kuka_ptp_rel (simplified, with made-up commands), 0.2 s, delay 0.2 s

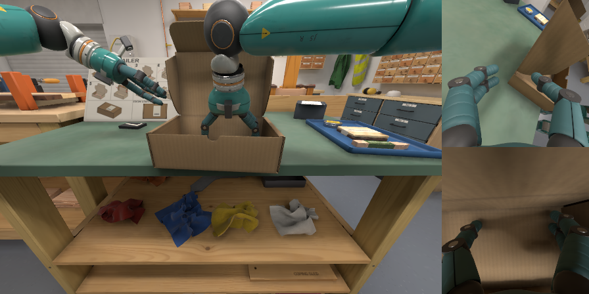R joints 93 34 -69 91 -124 89 -9, 568 -25 871, 40 -6 -92, -9 -100 3, 115, tips 0 -67 145, 12 65 146, -12 66 146. L joints 68 56 -29 76 -68 71 -125, 612 165 981, 18 -81 -55, -86 -40 30, 54, tips 0 36 145, 12 -36 146, -12 -36 146. Torso joints 439. Base. Head 0 24. Camera 195 0 1012, 91 0 -40, 0 -100 0

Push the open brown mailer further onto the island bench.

R: GRIP(99.6)
R: SET_middle({middle_x 0.0, middle_y -1.1, middle_z 0.0})
L: GRIP(55.3)
